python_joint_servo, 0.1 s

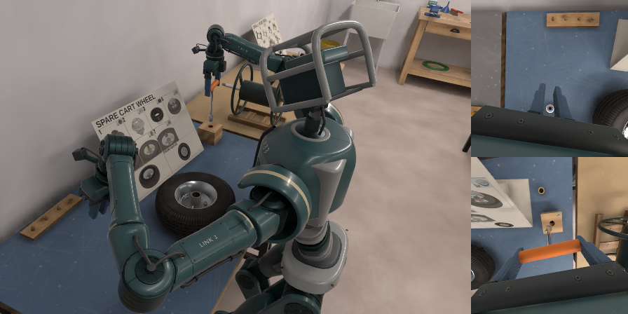R joints 109 56 -88 79 -83 110 17, 494 -382 247, -1 -1 -100, 12 -99 1, 100. L joints 93 71 -75 117 -98 96 34, 445 335 191, 32 9 -94, -16 -98 -14, 17. Torso joints 379. Base. Camera -83 836 844, 29 -78 -56, -91 -40 10
right.servo_j([1.896, 0.983, -1.536, 1.376, -1.455, 1.913, 0.290])
right.gripper.move(0.100)
left.servo_j([1.625, 1.238, -1.313, 2.042, -1.710, 1.674, 0.591])
left.gripper.move(0.017)
torso.move(0.379)
base.move(0.000, 0.000, 0.000)

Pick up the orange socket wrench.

right.servo_j([1.934, 0.966, -1.560, 1.474, -1.394, 1.904, 0.091])
right.gripper.move(0.090)
left.servo_j([1.620, 1.241, -1.315, 2.044, -1.715, 1.667, 0.592])
torso.move(0.382)
